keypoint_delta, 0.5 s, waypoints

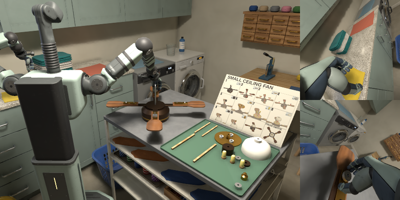R 32 598 1466, 0 100 -1, 40 1 92, 43, tips 12 11 104, 18 67 105, 3 67 105, -11 68 102. L -797 429 1439, 0 100 0, 15 0 -99, 48, tips 13 -9 104, 17 -70 106, 4 -70 105, -10 -71 103. Base. Camera 712, -1 42 91, 100 1 0

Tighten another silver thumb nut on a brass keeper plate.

R500499499567501506435500499t500500500i500500500m500500500r500500500 L499500500503500496500500505t500500500i501500499m500499501r500500500 B500500500
